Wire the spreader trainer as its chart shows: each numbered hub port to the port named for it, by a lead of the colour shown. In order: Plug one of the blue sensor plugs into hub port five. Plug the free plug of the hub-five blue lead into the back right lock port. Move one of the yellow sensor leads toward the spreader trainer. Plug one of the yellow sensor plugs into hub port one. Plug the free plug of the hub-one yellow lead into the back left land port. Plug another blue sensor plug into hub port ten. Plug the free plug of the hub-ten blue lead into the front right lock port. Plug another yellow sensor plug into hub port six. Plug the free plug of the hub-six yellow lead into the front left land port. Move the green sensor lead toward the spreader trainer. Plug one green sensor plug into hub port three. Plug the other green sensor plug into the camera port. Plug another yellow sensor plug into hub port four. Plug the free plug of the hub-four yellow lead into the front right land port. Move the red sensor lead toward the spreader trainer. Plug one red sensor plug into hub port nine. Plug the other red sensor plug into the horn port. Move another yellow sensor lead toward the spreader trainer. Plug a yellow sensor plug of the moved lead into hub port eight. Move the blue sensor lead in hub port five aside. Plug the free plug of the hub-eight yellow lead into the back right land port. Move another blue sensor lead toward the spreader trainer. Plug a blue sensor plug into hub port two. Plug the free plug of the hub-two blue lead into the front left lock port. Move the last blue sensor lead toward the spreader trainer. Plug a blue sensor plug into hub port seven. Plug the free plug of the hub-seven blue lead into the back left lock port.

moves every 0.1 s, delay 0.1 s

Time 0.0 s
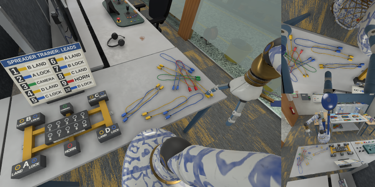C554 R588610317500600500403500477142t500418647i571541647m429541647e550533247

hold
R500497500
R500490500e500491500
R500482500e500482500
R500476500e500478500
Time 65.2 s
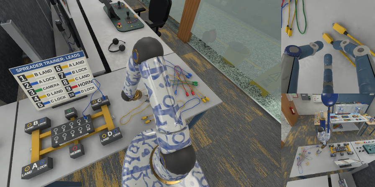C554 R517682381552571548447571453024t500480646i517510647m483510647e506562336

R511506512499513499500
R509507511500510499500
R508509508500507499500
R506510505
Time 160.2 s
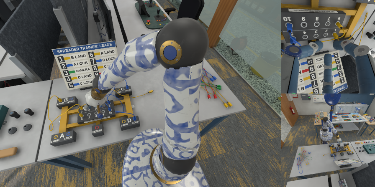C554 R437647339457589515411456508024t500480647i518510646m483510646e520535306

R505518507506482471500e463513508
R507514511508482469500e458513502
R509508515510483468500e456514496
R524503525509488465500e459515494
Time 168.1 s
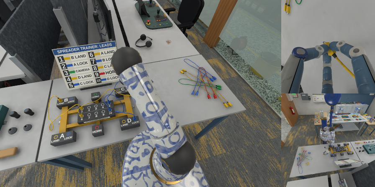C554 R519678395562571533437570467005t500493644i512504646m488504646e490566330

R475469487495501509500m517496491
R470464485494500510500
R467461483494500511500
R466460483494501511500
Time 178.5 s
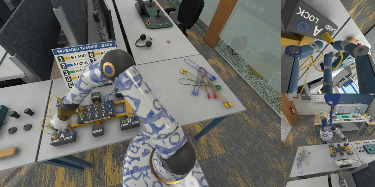C554 R389666311443579477428439469024t500480647i517510647m483509646e485562323

R506455503
R506457503
R505464502
R504473501
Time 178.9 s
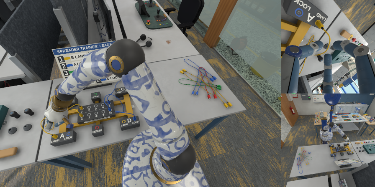C554 R392647313443579478427439469024t500480647i517510647m483509646e493550315

R502483501
hold
hold
R500500500
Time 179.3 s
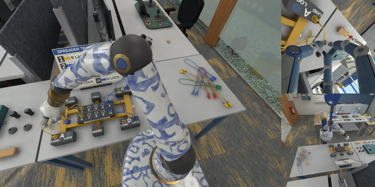C554 R393639313443579477427439469024t500480647i517510647m483509646e496546312

hold
Rt500497501i503501501m498502502
Rt500482505i515509505m485510505
Rt500464505i534520505m466520505
Rt500447500i544526500m455526500
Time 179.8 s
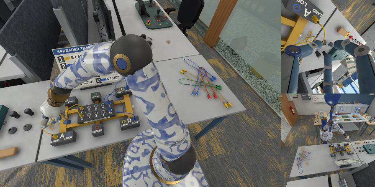C554 R393639313443579477427439469034t500475649i521512648m479512648e496546312

Rt500456495i539523495m461523495
hold
Rt500490496i511506496
hold
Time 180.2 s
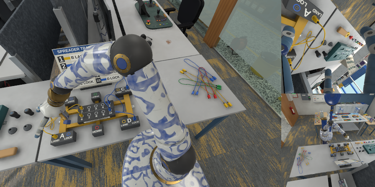C554 R393639313443579477427439469141t500421648i567539648m433539648e496546312

hold
R501500501t500501500i500499500m500499500
R508500504499502499500t500512500i495497500m505496500
R515500507498504498500t500513500i490494500m510494500
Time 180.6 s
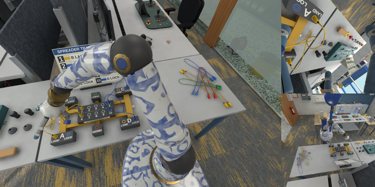C554 R393639313443579477427439469142t500418646i571541647m430541647e496546312

R519501509498504497500t500511500i490494500m510494500
R522501511498505497500t500507500i490495500m510495500
R531502516497507495500t500506500i490495500m510495500
R542502521496510493500t500505500i490495500m510495500
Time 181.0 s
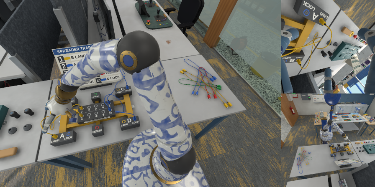C554 R401640317444580479423440475120t500432647i559534647m441534647e501544312

R547502524496511493500t500505500i490494500m509494500
R548503524496511493500t500506500i490494500m510494500
R548503525495512492500t500507500i490494500m510494500
R548503525496512492500t500508500i490494498m510494498
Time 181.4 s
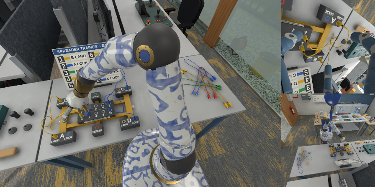C554 R420641327449584482416447491097t500440647i547527647m453527647e510539309

R548503524496512493500t500509500i490494494m510494494
R549503524496512493500t500509500i490494490m510494490
R549503525496512493500t500508500i489494488m511494488
R548503525497512493500t500510495i490494492m510494492
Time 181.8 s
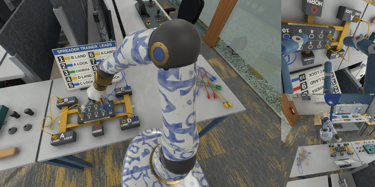C554 R442642337454588486411455511069t500450647i533519641m467519641e518535306

R548503525497512493500t500512490i491495495m509495495
R548503525497513493500t500512488i492495499m508495499
R549504525497513493500t500512490i495497499m505497499
R549504525498513493500t500509495i496497500m505497500
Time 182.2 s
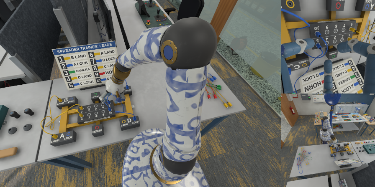C554 R462643348460591490411464529041t500465638i522513633m478513633e523534304

R548503525498513494500t500507498i497498500
R548503525498513494500t500505500
R549503525498513494500t500504500
R548503524499513494500e504502505
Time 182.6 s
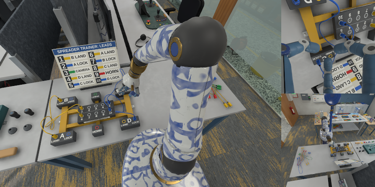C554 R483645358466594493416473547028t500475633i518510633m483510633e527534305

R548503524499513494500t500503499i497498498m503498498
R548503524499513494500t500502500i499500500m500501500
R548503525499514494500t500502499i498499499m502499499
R548503525500514495500t500502501i501501501m499501501
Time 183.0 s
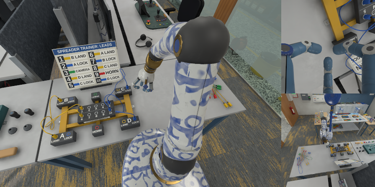C554 R504646369472596497425480563023t500478632i516509632m484509632e530535308

R548503525500513495500t500501500
R548504524500513495500
R548503524500514495500
R548503524501514495500
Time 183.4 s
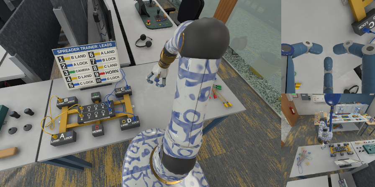C554 R525648379479598501438486577023t500480633i517510633m483510633e534538314

R547503524501514496500
R548503524501514496500
R548503524501514496500
R548503525502514496500
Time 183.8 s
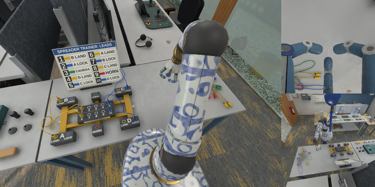C554 R546649390485599505455489589023t500480632i517510633m483510633e538543321

R547503524502514496500
R547504524502514496500
R547504524502513497500
R548506524502513497500
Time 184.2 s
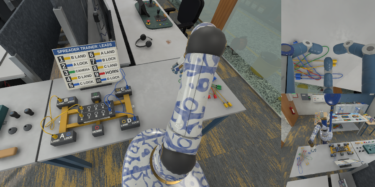C554 R567650400492599509474489596023t500480632i517510633m483510633e544550329

R547511524502514497500
R542519523501513497500
R533531518499510497500
R523542513497507498500
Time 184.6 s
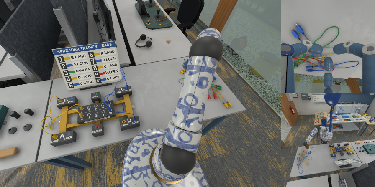C554 R588655410497599511493489599023t500480632i517510633m483510633e552563338

R512549508495503499500
R503550503494501499500
R499541501495500499500
R499529500497500499500
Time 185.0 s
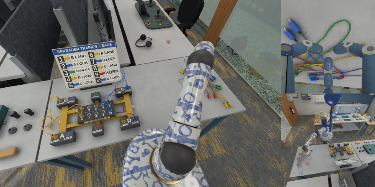C554 R594675414500600503499497600023t500480632i517510633m483510633e557582346

R499516500
R499505500500500500500
hold
hold
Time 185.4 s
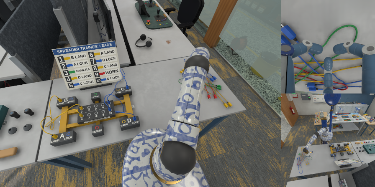C554 R594683414500600500499500600023t500480632i517510633m483510633e557588349

R500508501
R500516502
R501518502
R500516501
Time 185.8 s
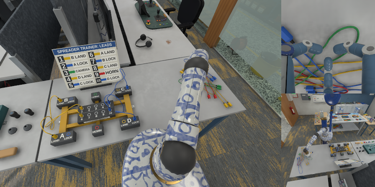C554 R594687414500600500499500600023t500480632i517510633m483510633e557591349

R500513501
R500512500
R500510500
R500509500
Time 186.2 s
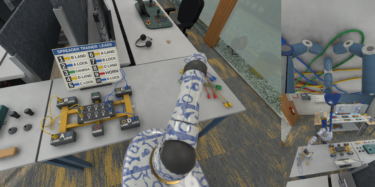C554 R594693414500600500499500600023t500480632i517510633m483510633e558595350

hold
hold
Rt500503500i498499500m502499500
Rt500505500i496498500m504498500
hold
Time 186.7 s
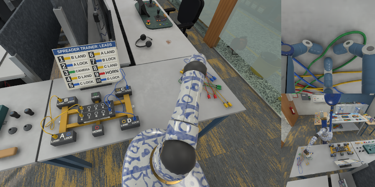C554 R594694415500600500499500600022t500481632i517509632m484510632e558596351

Rt500504501i496498501m503498501
Rt500503501i496498501m503498501
Rt500503501i496498501m503498501
Rt500504500i496498500m504498500
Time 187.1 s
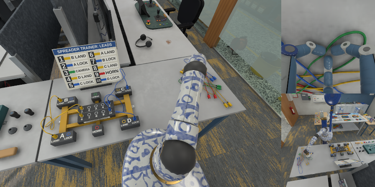C554 R594694415500600500499500600012t500486632i512507632m488507632e558596351

Rt500504500i496497500m504498500
Rt500504500i496497500m504498500
Rt500504501i496498501m504498501
Rt500505500i496497500m504497500
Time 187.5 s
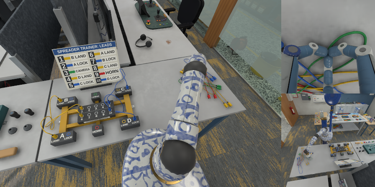C554 R594694415500600500499500600003t500490632i508505633m492505632e558596351

Rt500503499i499500499m505497499
Rt500504497i494497496m505497496
Rt500507494i490494492m509494492
R500504499t500510493i487492490m513493490
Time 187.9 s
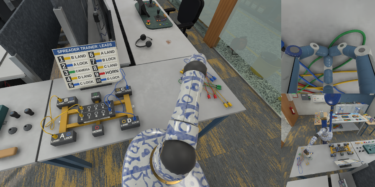C554 R594694415500600500499500600002t500492634i508505634m492504634e558596350

hold
R500502499
R500498500
R500494500
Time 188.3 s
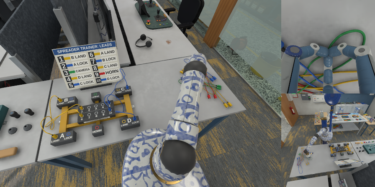C554 R594694415500600500499500600000t500492633i507505633m493504633e558596350

R500490500m512493490
R500487499
R500484500
R500481500
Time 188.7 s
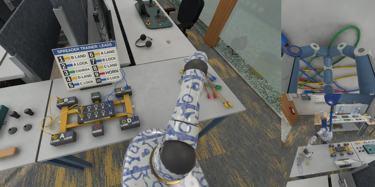C554 R594690414500600500499500600000t500492633i507504634m493504633e558594350

R500480500
R500480500
R500487500
hold
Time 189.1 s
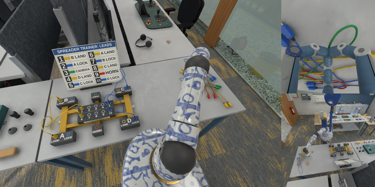C554 R594681415500600501499499600000t500492633i507504634m493504633e557588349

hold
hold
R503487495502500500500t500510492i486492488m513493488e497485496
R506473491505500500500m514492488
R509459486507500500500
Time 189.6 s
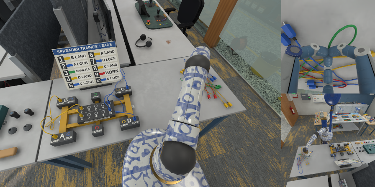C554 R595679414500600501499499600000t500492633i507504634m493504633e557585348

R511452483508500501500
R512448483509500501500
R512447483509500500500
R511447484508500500500
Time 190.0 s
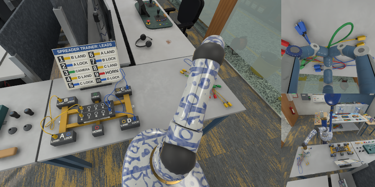C554 R599660408500599514499486599000t500492633i507504634m493504633e557565337

R509448486508500500500
R509447488509500501500
R507446489509500501500
R507446490508500500500
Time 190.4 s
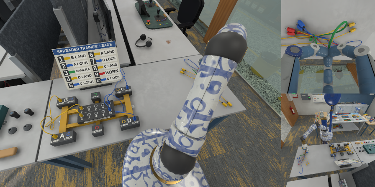C554 R603637402500596528499472596000t500492633i507504634m493504633e557550324

R506446491508500500500
R505445493509500501500
R505445493509500501500
R504445494509500500500
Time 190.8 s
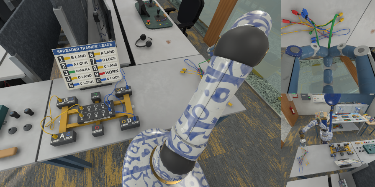C554 R606613398500592540499460592000t500492633i507504634m493504633e555541312

R503447494509500500500
R503448494509499500500
R504452495508499500500
R503461497507500501500
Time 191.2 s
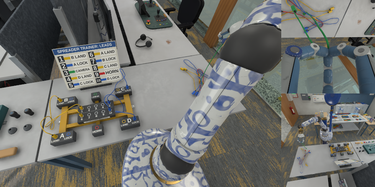C554 R607590396500585552499448585000t500492633i507504634m493504633e553536303

R502472498505500501500
R501485498
R501496499501500500500
R500500500
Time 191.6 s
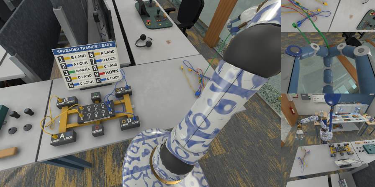C554 R608577395499581558499442581000t500492633i507504634m493504633e553535301

hold
hold
hold
hold
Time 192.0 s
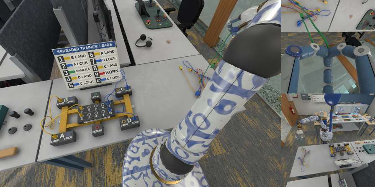C554 R608577395499581558499442581000t500492633i507504634m493504633e552535300

hold
hold
hold
hold
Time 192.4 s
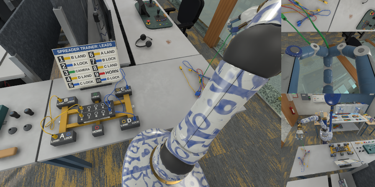C554 R608577395499581558499442581000t500492633i507504634m493504633e552535300

hold
hold
R500499500
hold
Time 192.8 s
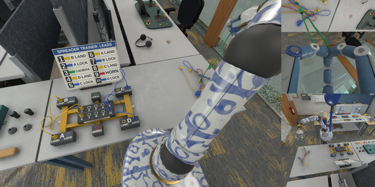C554 R608577395499581558499442581000t500492633i507504634m493504633e552535300

hold
hold
hold
hold
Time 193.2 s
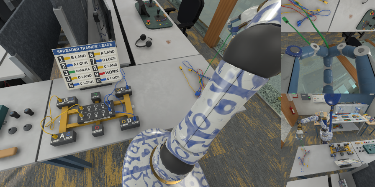C554 R608577395499581558499442581000t500492633i507504634m493504633e552535300

hold
hold
hold
hold
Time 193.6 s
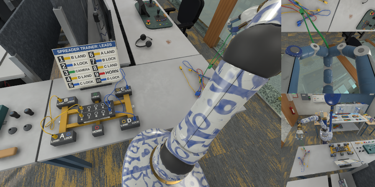C554 R608577395499581558499442581000t500492633i507504634m493504633e552535300

hold
hold
hold
hold
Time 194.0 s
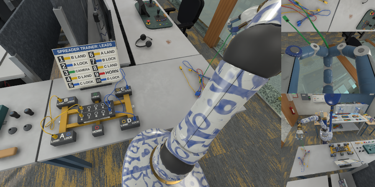C554 R608577395499581558499442581000t500492633i507504634m493504633e552535300

hold
hold
hold
hold
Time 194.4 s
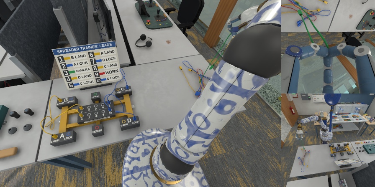C554 R608577395499581558499442581000t500492633i507504634m493504633e552535300

hold
hold
hold
hold
